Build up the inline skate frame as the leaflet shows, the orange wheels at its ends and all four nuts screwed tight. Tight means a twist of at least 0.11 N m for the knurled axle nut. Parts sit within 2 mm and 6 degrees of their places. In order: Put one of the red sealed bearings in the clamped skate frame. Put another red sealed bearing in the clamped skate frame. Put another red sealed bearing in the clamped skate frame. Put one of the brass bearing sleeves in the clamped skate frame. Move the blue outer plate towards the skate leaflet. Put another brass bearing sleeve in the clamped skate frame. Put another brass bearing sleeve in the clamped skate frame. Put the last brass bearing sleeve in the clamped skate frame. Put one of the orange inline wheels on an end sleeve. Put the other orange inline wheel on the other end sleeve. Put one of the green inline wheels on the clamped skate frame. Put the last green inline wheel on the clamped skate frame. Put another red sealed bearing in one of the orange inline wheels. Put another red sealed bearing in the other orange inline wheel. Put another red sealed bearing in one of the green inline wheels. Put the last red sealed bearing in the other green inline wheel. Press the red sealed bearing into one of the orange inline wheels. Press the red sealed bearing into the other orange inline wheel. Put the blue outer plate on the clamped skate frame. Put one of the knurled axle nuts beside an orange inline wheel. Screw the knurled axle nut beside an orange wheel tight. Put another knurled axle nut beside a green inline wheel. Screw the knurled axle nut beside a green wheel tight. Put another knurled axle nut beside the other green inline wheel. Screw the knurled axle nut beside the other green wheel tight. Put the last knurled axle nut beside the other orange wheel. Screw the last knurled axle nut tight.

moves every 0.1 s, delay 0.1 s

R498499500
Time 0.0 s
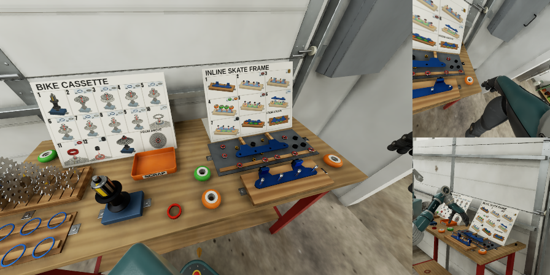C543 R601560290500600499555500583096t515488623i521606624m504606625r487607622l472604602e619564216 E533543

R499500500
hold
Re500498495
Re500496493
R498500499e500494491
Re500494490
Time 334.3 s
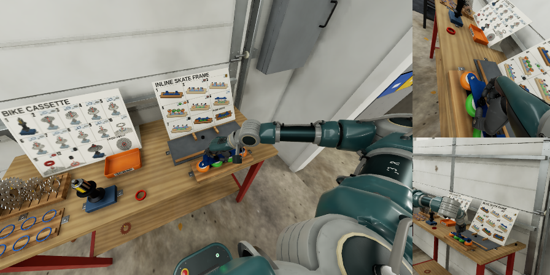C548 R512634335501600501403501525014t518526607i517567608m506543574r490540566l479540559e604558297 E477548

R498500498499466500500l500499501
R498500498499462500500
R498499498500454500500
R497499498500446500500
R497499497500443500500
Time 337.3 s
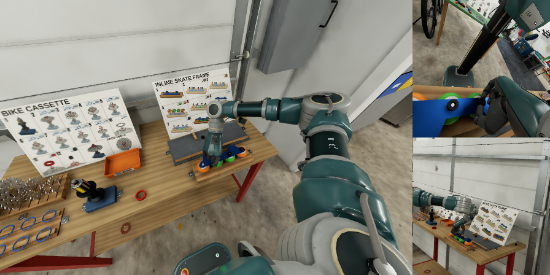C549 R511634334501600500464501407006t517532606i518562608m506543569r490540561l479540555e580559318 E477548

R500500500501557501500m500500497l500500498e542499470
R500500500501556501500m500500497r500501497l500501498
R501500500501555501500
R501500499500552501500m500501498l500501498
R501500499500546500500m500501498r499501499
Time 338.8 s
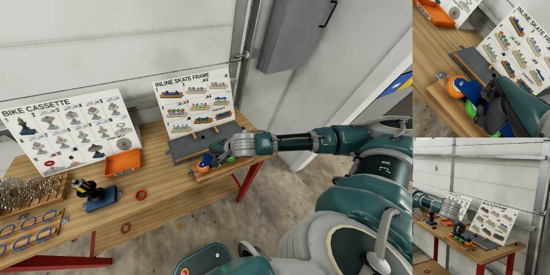C548 R512634334501600501448500585007t517532606i518562608m506545562r490542556l478542551e603561298 E477548

R499500498500554500500e462512538
R499500498500556500500
R499500498500557499500e450513538
R499500498500557499500
R499500498500550499500
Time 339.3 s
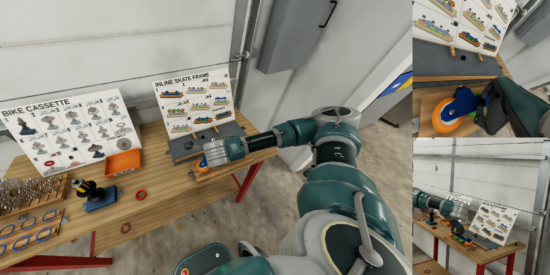C548 R513634334500600501541499591007t517532606i518561608m506545562r490542556l478542551e584566316 E477548

R499500498500529499500
R499500499499510499500
R499500499499502499500
hold
hold
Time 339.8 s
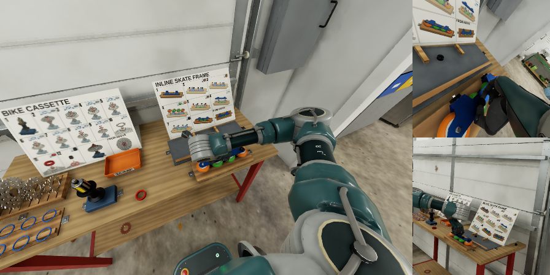C548 R513634334501600501571499570007t516532606i518561608m506545562r490542556l478542551e573571321 E477548

R499500499500499500500t502507497i502491496
R499500499500494500500t500502499i500498499
R500500500499475500500t500499500i500501500e519489491
R500500500499456499500t500498500i500502500
R501499500500446499500t500497501i500502500
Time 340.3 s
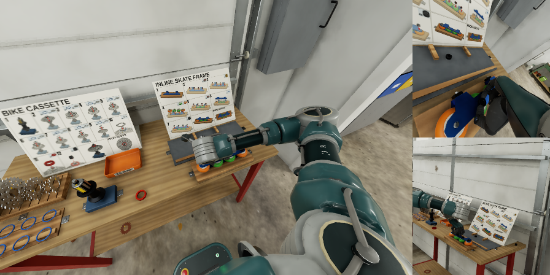C548 R513634334501600500545499590009t517530606i518563608m506545562r490542556l478542551e581568318 E477548

R501500499500443499500t499497501i499503500e551483464
R500499499500442500500t499496500i499504500
R499499499500444500500t499496499
R499499499500449500500t500499499m500499505r500498503l500500502
R499499500500455500500t501501500m500498507r500498506l501498505e522490475
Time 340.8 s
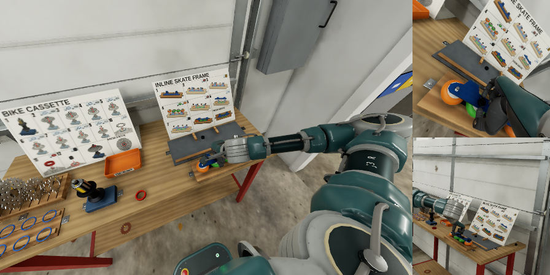C548 R512635334502600501450501587016t516525606i517567608m506545564r490542557l478542551e601561300 E477548

R499500499500459501500i500500499m500498507l500499503
R499499499500463501500m500500505l501498504
R499499500499466501500m500500504r500500502
R499499500499468501500m500500503r500500502l501499503
R498499500500468501500m500500502r500500502l500500502
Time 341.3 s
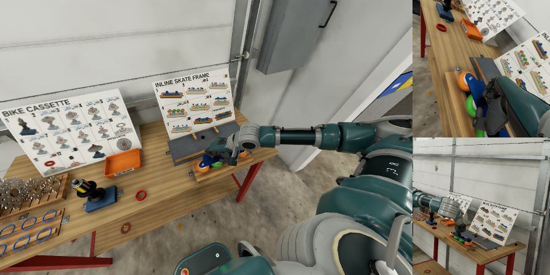C548 R512635335501600501410501543014t517527607i517567608m506543572r490540563l479539557e605559296 E477548

R498499499500467500500r500500502l500500502
R498499499500466500500m500500501r500500502
R498500498500463500500
R498500498500456500500e479496525
R498499498500449500500
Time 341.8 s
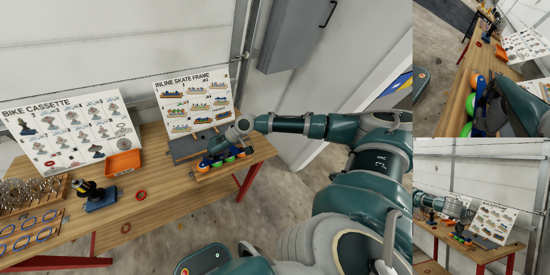C548 R512635334501600501402501481013t517527607i517567608m506543574r490540566l479539559e600559301 E477548

R498498499500445500500e465498533
R499500497499443499500
R499499497500443499500e457501531
R499500497500443499500
R500499498500443499500e458497524
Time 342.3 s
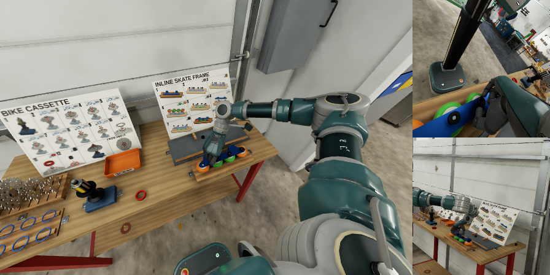C549 R511634334499600501462501407013t517527607i517567608m506543574r490540566l479539559e583558317 E477548

R500500498500443499500
R500500498500443498500e463496516
R501500497501450498500
R500499498501470499500
hold
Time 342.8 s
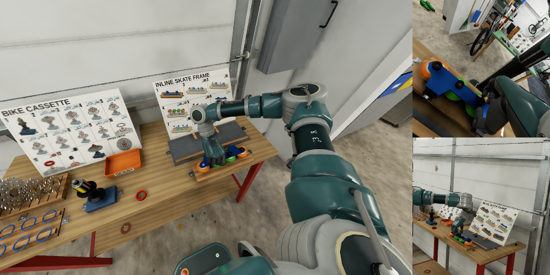C549 R512634333500600500553500415013t517527607i517567608m506543574r490540566l479539559e565556326 E477548

hold
hold
R500500499500501499500t501504500i501496500
R500500499500502499500t501505500i501495500
Ri500495500
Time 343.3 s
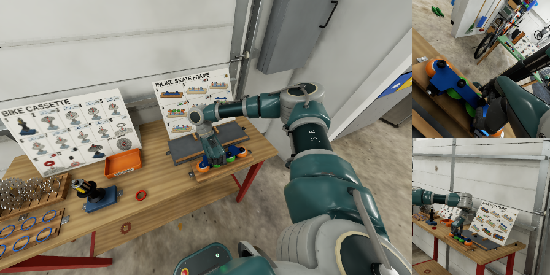C549 R512634333500600500555500417011t517529607i518565608m506543574r490540566l479539559e563556326 E477548

R500500499501502500500i500495500
R500499499501503500500t500499499i500498499
R499499499500506500500t500504497i501494497m500500498r500500498l500500498
R499500499500524500500t501509495i502491495m500500497r500500497e511502497
R499500500500544501500t501510495i502490494m500500497r500500497l501500497
